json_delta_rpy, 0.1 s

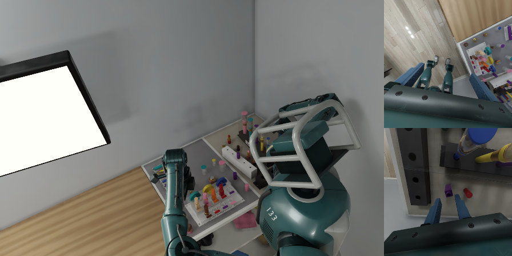R 34 -683 96, 1 0 -100, 82 -57 0, 33. L 415 -38 385, 0 0 -100, 0 -100 0, 110. Base. Camera 156 614 1253, 22 -75 -62, -98 -18 -13

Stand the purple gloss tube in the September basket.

{"right": {"position": {"x": 1.6, "y": 0.8, "z": -2.0}, "rotation": {"roll": 0.0, "pitch": -0.1, "yaw": 0.3}}}
